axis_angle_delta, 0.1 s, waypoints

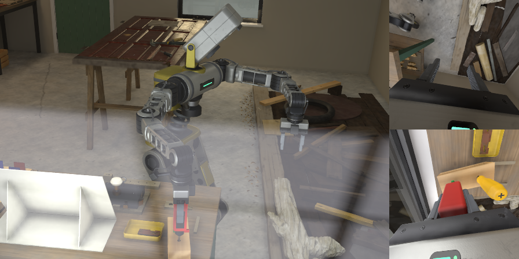R 410 -653 171, -1 0 -100, -58 81 0, 42. L 511 33 174, 0 0 -100, 90 43 0, 66. Base. Camera 1124 -1750 1027, -48 78 -39, 85 53 3

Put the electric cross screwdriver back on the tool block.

right position: 0.0 0.1 0.2; rotation: 0.34 -0.93 0.16 0.2; gripper: 3.2
left position: 0.0 0.1 0.0; rotation: -0.33 -0.05 -0.94 0.7
base: 0.0 0.0 0.0
